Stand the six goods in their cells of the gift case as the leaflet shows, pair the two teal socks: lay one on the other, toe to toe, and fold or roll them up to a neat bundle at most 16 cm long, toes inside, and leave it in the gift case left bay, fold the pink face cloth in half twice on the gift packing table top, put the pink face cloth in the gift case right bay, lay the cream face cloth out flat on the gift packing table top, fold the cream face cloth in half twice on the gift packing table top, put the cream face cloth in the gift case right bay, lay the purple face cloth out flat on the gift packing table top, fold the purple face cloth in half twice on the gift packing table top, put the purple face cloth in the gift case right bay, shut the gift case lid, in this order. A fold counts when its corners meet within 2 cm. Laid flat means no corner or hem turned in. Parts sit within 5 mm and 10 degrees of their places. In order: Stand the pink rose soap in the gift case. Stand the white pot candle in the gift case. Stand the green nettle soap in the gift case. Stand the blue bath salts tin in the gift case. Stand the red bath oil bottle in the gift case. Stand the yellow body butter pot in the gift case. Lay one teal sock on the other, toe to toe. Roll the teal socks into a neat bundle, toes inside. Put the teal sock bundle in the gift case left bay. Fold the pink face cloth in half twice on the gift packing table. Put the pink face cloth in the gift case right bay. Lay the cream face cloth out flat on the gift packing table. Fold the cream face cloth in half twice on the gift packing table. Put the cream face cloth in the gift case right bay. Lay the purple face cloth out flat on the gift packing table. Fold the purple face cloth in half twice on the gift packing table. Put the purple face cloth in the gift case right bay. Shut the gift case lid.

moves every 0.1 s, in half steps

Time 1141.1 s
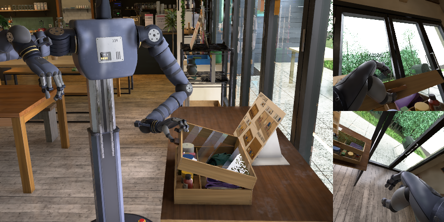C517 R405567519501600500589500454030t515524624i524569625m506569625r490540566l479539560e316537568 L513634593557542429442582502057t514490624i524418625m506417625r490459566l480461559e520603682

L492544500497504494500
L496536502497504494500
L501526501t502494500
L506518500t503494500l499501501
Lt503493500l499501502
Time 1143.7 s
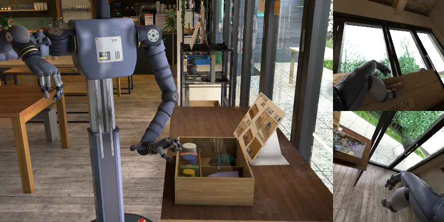C517 R404567520501600500589499454030t515524624i524569625m506569625r490540566l479539560e316537568 L507657593559533426455589503050t518482624i524418625m506417625r490459567l479459562e503610675

L521516495493504505500t502499500r500501499
Lt501501500
Lt499502500l498502499
L521514495t499505500i500498500m500498500l498503499
L513514495t497515500i500489500m500490500r501500499l497503498
L503514494t497521500i500486500m500484500
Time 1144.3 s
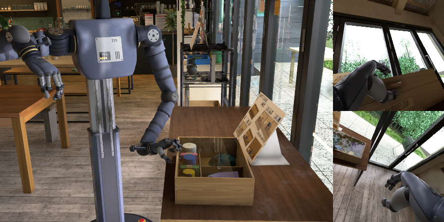C517 R404567520501600500589499454030t515524624i524569625m506569625r490540566l479539560e316537568 L506658593560533427454589503058t518488624i524415625m506415625r490460567l478461562e502611675

L487510494t497518500i500487500m500486500l498502498
L471502493i500492500l499501498
L457486494495504506500r499500500l501499499
L451468491498502509500r499500500l502498500
L457454488499502510500e495500520
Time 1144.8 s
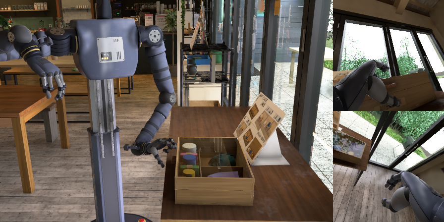C517 R406567519500600500589500454030t515524624i524569625m506569625r490540566l479539560e316537567 L498656591557534425450587502090t515506624i524401625m507401625r490460566l477462559e499612674

L467448486499502510500
L474444487499500510500
L475444486499500513500l501500500
L480442487499500513500
L484438488501500511500
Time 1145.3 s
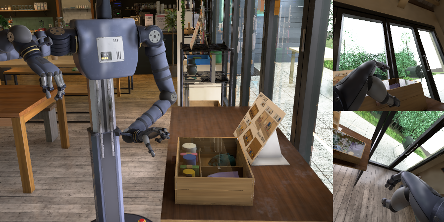C517 R406567519500600500589500454030t515524624i524569625m506569625r490540566l479539560e316537568 L490641587553540425441581502090t515506624i524401625m507401625r490460566l479461560e500611678

L487436488499502510500
L488438489499502510500
L492448490500500508500
L495458493500500508500
L497470494
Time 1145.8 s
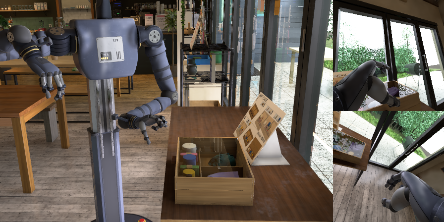C517 R405567520500600500589500454030t515524624i524569625m506569625r490540566l479539560e316537568 L487626585548545425434575503090t515506624i524401625m507401625r490460566l479461560e501611680

L497482497500500503500
L499490499499500501500
hold
L500500500
hold
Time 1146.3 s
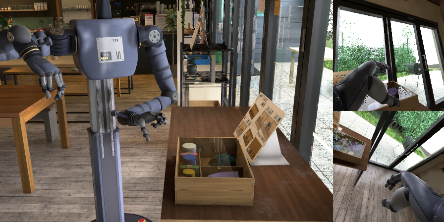C517 R405567520500600500589500454030t515524624i524569625m506569625r490540566l479539560e316537568 L487623584547546425433574503090t515506624i524401625m507401625r490460566l479461560e501611680

hold
hold
hold
hold
hold
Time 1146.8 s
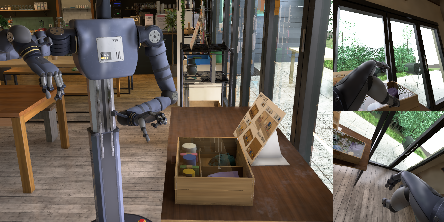C517 R405567520500600500589500454030t515524624i524569625m506569625r490540566l479539560e316537568 L487623584547546425433574503090t515506624i524401625m507401625r490460566l479461560e501611680

done
